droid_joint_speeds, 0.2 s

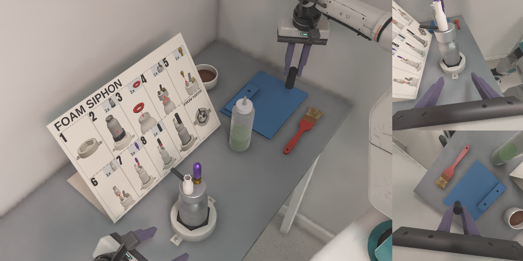R joints 102 38 -108 44 -76 89 -132, 604 -414 110, 0 0 -100, 69 72 0, 25. L joints 17 63 -19 119 -81 68 -45, 403 178 64, 16 -71 -69, -98 -22 0, 86. Torso joints 378. Base. Camera 77 333 909, 51 -37 -78, -60 -80 -1

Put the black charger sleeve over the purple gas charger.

[0.32, 0.30, 0.01, 1.06, -0.02, 0.08, -0.62, 0.99, 0.01, -0.01, -0.01, -0.01, 0.00, 0.01, 0.00, 0.33, 0.000, 0.000, 0.000, 0.00]
